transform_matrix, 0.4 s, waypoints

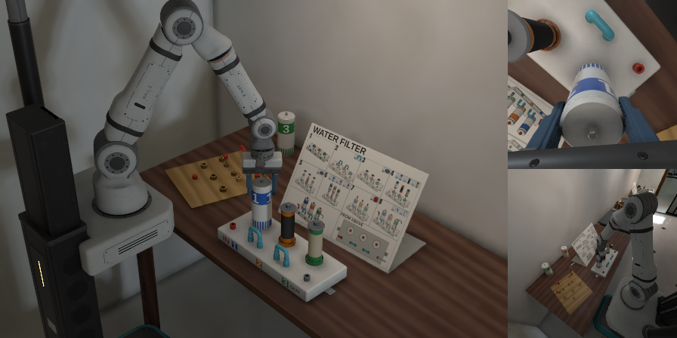R 406 -197 165, 0 1 -100, -76 65 1, 59. Base. Camera -796 -1515 1375, 56 63 -54, 75 -67 0
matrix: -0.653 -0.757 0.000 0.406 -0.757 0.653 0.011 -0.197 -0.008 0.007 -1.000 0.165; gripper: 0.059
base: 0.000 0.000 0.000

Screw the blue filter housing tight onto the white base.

matrix: -1.000 0.002 -0.006 0.409 0.002 1.000 0.001 -0.196 0.006 0.001 -1.000 0.165; gripper: 0.049
